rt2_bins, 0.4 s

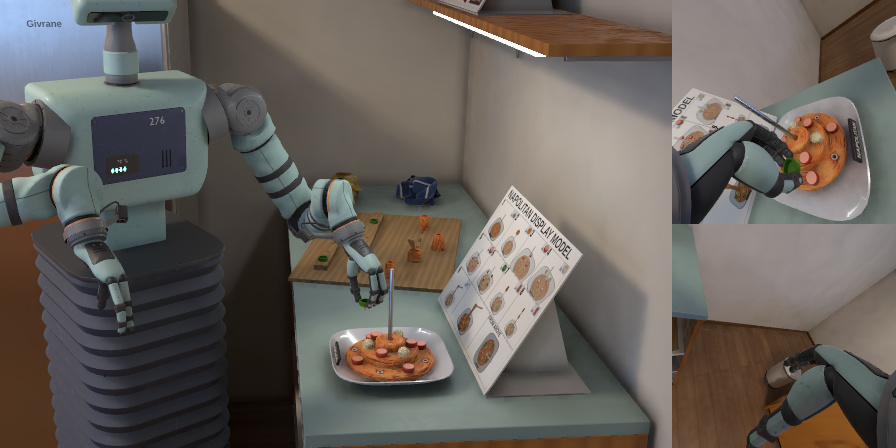R 420 -204 216, 0 0 -100, 100 0 0, 81, tips 13 -10 103, 18 89 104, 3 90 105. L 414 289 112, 0 0 -100, -98 -19 0, 19, tips 13 -24 104, 18 -55 105, 3 -55 105. Base. Camera 1555 -619 752, -76 56 -32, 59 81 0

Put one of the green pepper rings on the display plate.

0 128 127 128 128 128 128 0 128 128 128 128 128 128 128 128 128 182 84 119 130 128 139 244 128 128 128 128 128 128 128 128 128 128 128 128
